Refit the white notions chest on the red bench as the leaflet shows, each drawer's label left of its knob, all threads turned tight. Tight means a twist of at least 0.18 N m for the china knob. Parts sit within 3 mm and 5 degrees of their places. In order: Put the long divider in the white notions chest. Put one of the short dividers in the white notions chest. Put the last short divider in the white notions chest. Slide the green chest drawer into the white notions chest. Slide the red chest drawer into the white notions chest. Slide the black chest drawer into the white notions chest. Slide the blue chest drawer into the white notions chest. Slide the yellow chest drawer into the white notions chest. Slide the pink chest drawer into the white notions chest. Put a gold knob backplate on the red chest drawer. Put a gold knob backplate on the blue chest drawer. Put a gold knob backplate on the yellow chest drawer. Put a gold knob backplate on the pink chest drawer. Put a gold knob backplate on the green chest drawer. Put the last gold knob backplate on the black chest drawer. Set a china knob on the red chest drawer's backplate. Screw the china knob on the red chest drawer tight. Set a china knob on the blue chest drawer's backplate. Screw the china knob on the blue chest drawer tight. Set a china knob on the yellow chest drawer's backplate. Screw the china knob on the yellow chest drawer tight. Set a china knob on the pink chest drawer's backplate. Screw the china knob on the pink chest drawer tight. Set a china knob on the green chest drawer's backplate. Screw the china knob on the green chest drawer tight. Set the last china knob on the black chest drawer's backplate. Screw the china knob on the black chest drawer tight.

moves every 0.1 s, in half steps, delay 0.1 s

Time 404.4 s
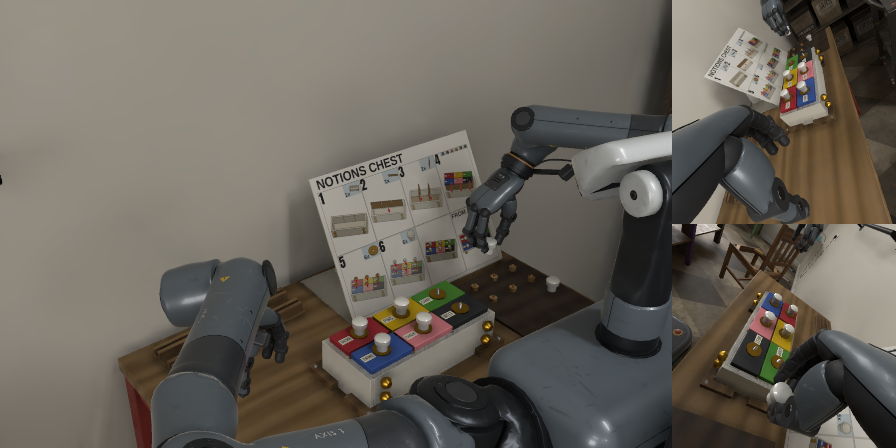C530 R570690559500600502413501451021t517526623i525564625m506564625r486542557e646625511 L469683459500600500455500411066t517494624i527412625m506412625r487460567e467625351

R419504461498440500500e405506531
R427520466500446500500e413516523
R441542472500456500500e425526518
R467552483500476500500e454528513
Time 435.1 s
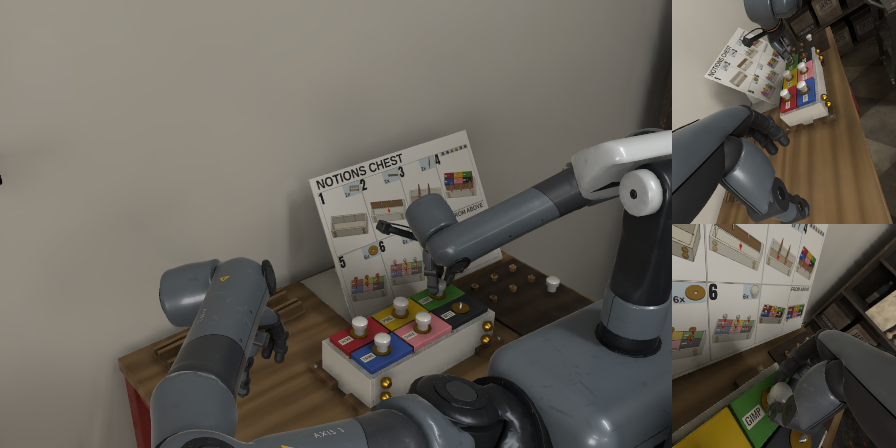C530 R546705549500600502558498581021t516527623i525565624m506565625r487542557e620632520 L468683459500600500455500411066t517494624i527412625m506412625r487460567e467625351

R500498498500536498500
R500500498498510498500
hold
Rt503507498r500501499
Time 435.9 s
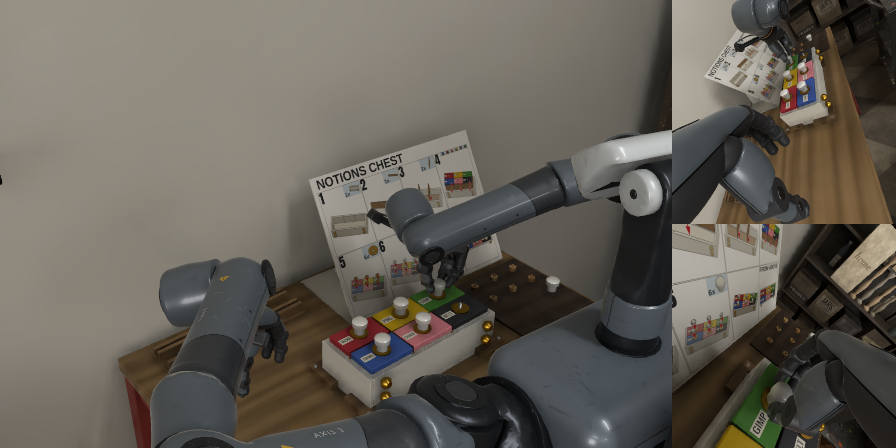C530 R546705549500600502577499564021t517527623i525565624m506565625r486543556e612634520 L468683459500600500455500411066t517494624i527412625m506412625r487460567e467625351

hold
R500498500500494500500t501504500i500498500m500498500
R500498500500484500500t499500500i500499500m500500501
R502498500500460500500t500499500i500501500m500501500
R502498500500436500500t500499500i500502500m500502500e550482496
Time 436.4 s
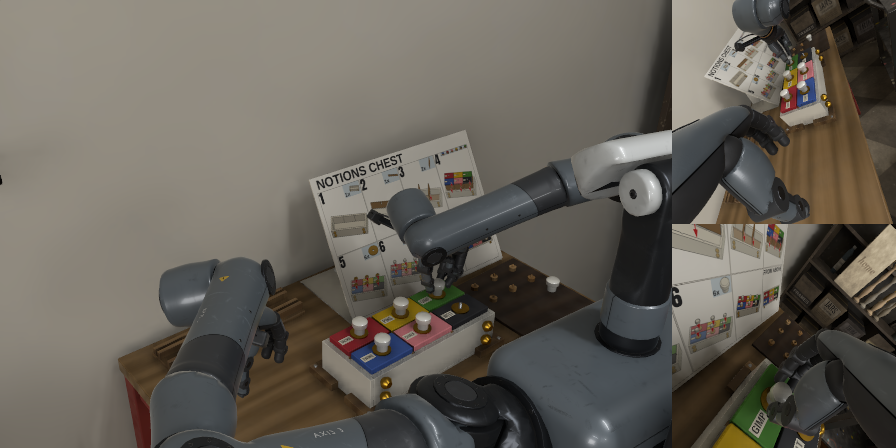C530 R546705549500600502573498569023t517527624i525566625m506566625r486543556e613634520 L468683459500600500455500411066t517494624i527412625m506412625r487460567e467625351

R502500498500416500500t500498499m500503499
R502500498500402500500i500502500
R502500498500396500500t500499500i500502500r500500501e593494483
R502500498498394500500m500501500r500499505
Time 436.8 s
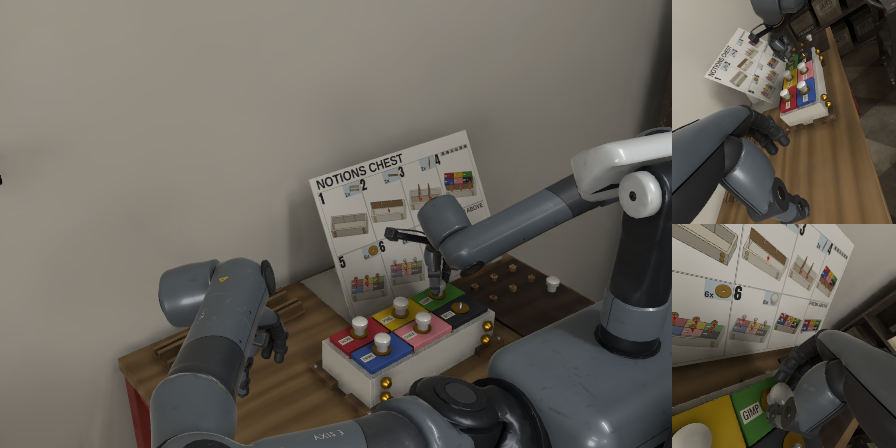C530 R546705549501600502521498598027t517525623i525568625m506568624r486543556e628632519 L468683459500600500455500411066t517494624i527412625m506412625r487460567e467625351

R500500498498394502500e585492471
R502500500500396502500r500499505
R502498500500406502500r500499505
R502500500498416500500r500499505e525480483
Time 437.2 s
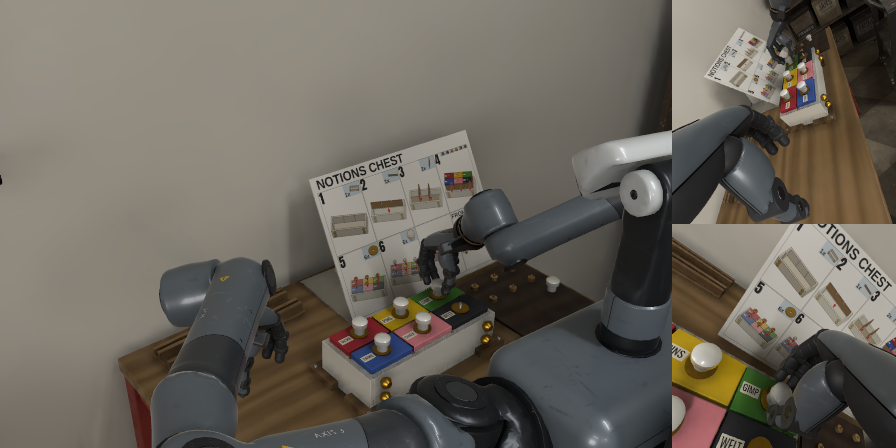C530 R547705549501600502444499583029t517524623i526569625m506569624r487542561e645630513 L468683459500600500455500411066t517494624i527412625m506412625r487460567e467625351

R500500502498422500500r500499504
R500498504500430500500
R500500502500436500500
R502500502500438500500
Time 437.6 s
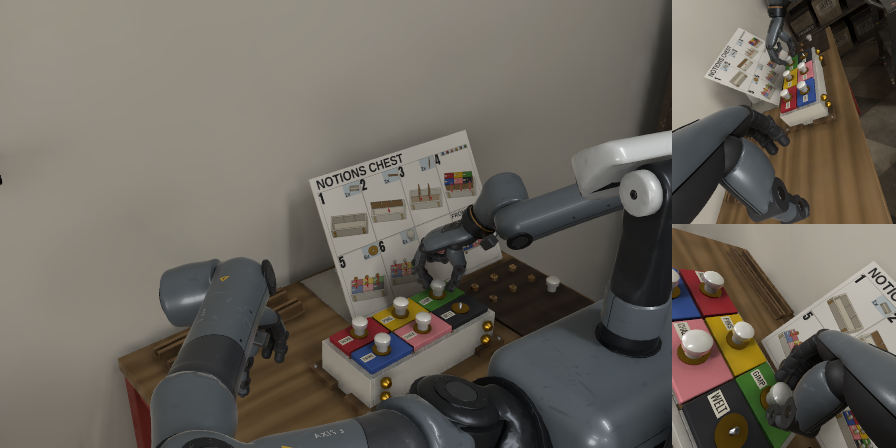C530 R547705549501600502407500538029t517524623i526569625m506569624r487540566e647626511 L468683459500600500455500411066t517494624i527412625m506412625r487460567e467625351

R500498500500434500500e488532516
R500498498498428500500e485554522
R502500498498424500500
R500500500500412500500
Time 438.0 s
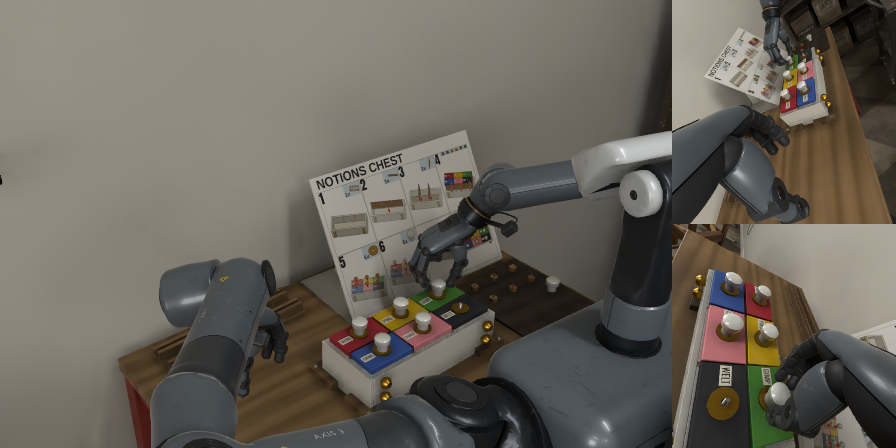C530 R547705550501600503401501489029t517524623i526569625m506569624r487540566e644632514 L468683459500600500455500411066t517494624i527412625m506412625r487460567e467625351

R500500500500400498500
R500502498498394498500e409532527
R500502500498404498500
R500500500500444498500
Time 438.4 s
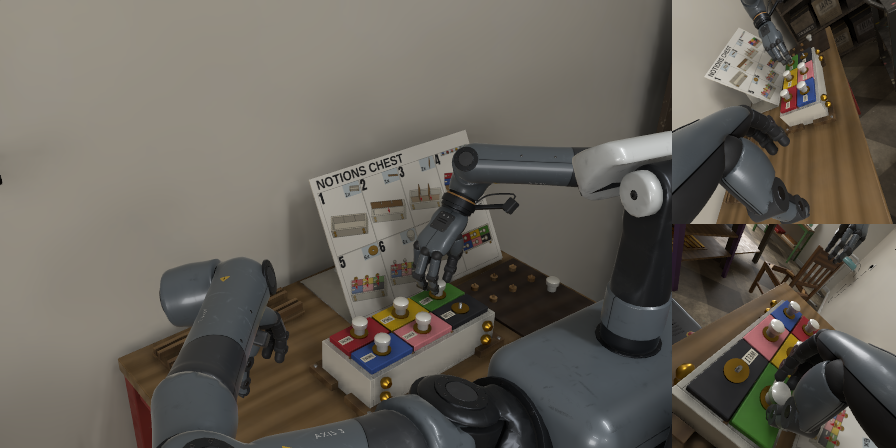C530 R547705549500600502433502426029t517524623i526569625m506569624r487540566e630640520 L468683459500600500455500411066t517494624i527412625m506412625r487460567e467625351

R502500500502482498500
hold
hold
hold
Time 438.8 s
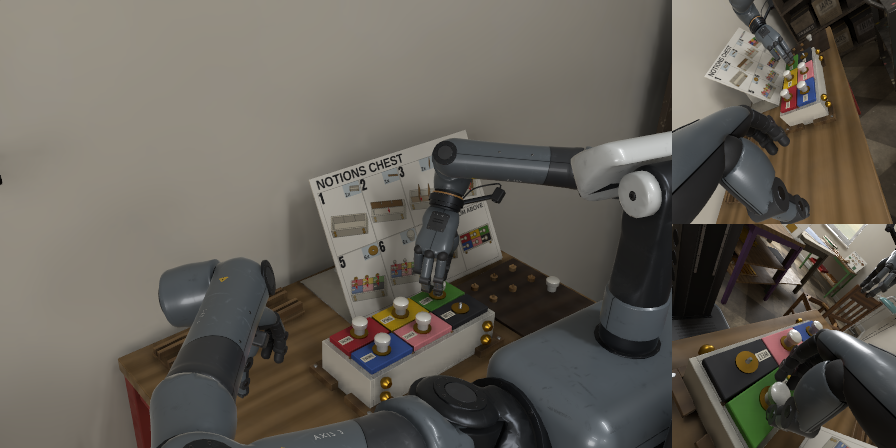C530 R547705549500600503453502412029t517524623i526569625m506569624r487540566e624642521 L468683459500600500455500411066t517494624i527412625m506412625r487460567e467625351

hold
hold
R500502500
hold
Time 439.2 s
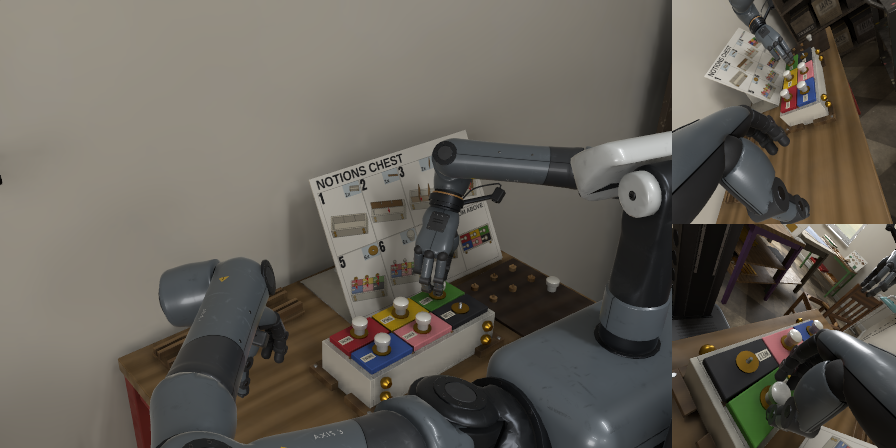C530 R547705549501600503453503412029t517524623i526569625m506569624r487540566e624642521 L468683459500600500455500411066t517494624i527412625m506412625r487460567e467625351

hold
Ri500499500
Rt500505500i499494500m500495500
hold
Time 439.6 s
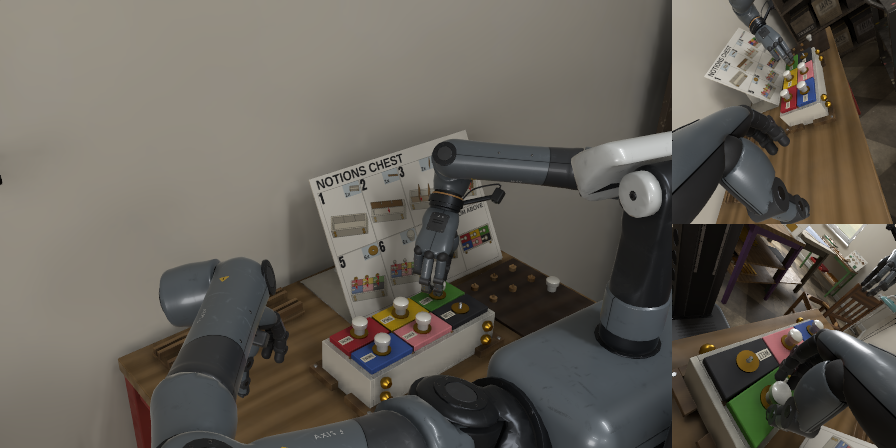C530 R547706550501600503453503412028t517524623i525568625m506569624r487540566e623642521 L468683459500600500455500411066t517494624i527412625m506412625r487460567e467625351

Ri499494500m500495500
Rt500499500i500500499m500495500
Rt500502500i500496499m500499500
Rt501506499i500495499m500499499r500500499
Rt501509498i499494499m500499499r500500497
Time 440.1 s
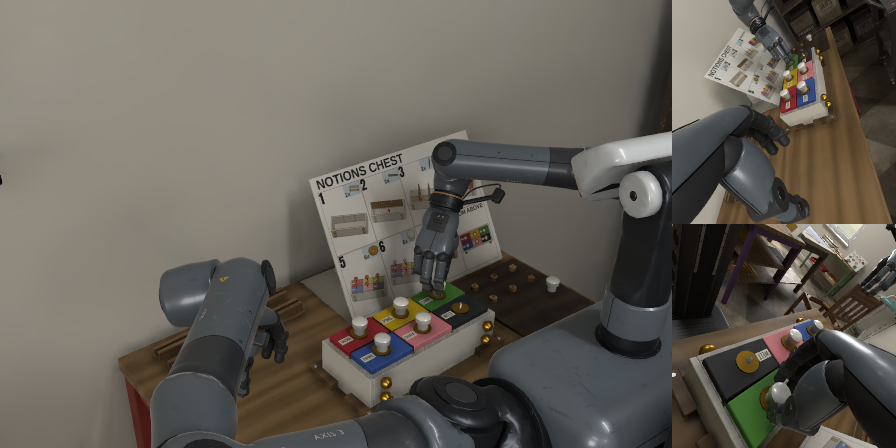C530 R547706549501600503453503412022t517526624i525565625m506564625r487540566e623642521 L468683459500600500455500411066t517494624i527412625m506412625r487460567e467625351

Rt500507498i500495499
R500500498500516500500r500500497
R502500498500542500500r500500497
R502498498500568500500t501506499m500498499r500500497e560476488
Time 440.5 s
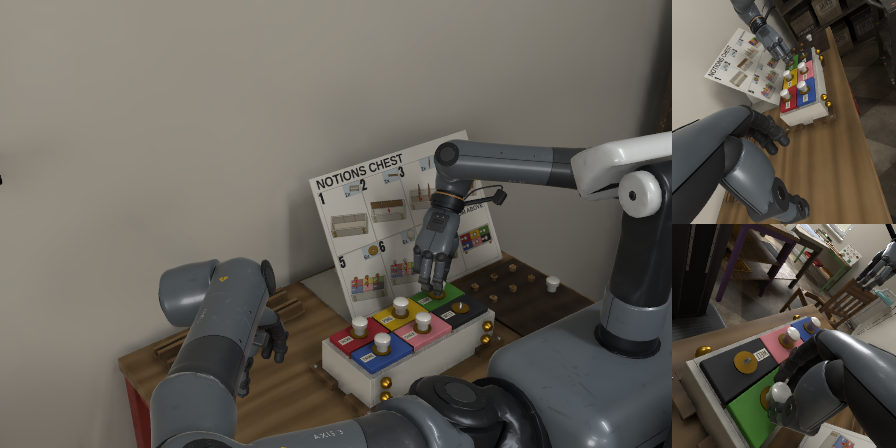C530 R547706549501600503445503417021t516527623i525565625m506564625r487540563e625642521 L468683459500600500455500411066t517494624i527412625m506412625r487460567e467625351

R502498500500586500500r500500497
R502500500500592502500t502507499m500497499r500501498
R500500500500594502500t502509498i500495498r500501498
R500500500500586500500r500501498e549456472
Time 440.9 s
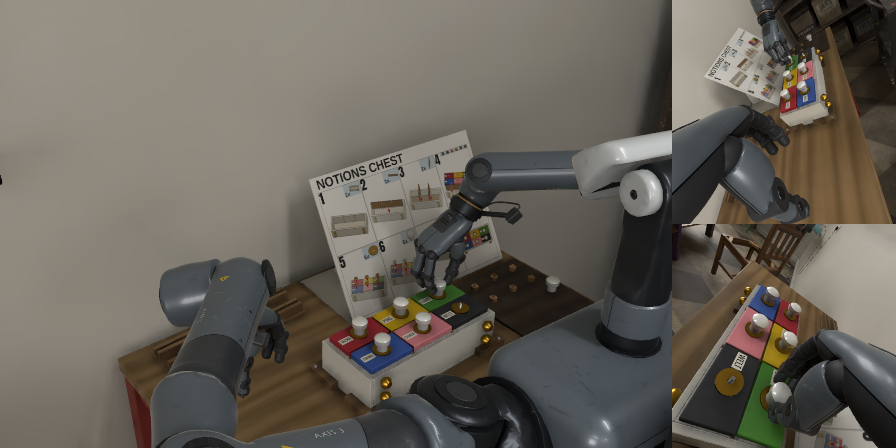C530 R547706550501600502406502466021t516527623i525565625m506564624r487541560e639636517 L468683459500600500455500411066t517494624i527412625m506412625r487460567e467625351

R500500500500574502500r500501498
R500500500502568502500i499494499r500501498
R500500498502566500500
R500498498500564502500e512490490
